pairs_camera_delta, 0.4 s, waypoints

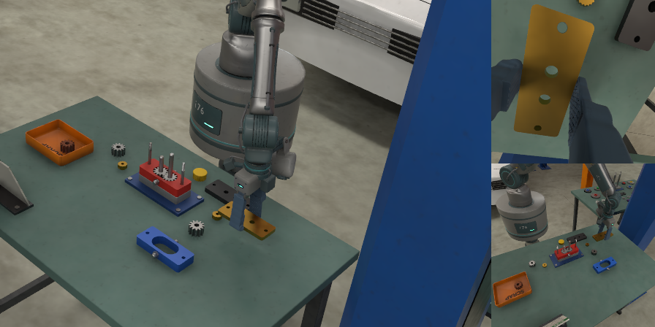R 20 122 1774, -5 78 62, 64 -45 62, 56. Base. Camera 1170, 12 -82 -56

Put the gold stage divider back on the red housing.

position x=-80 y=-112 z=+13 rotation rx=+0.1 ry=+0.0 rz=+0.0 grip=-10 | base forward=+0 left=+0 turn_left=+0.0
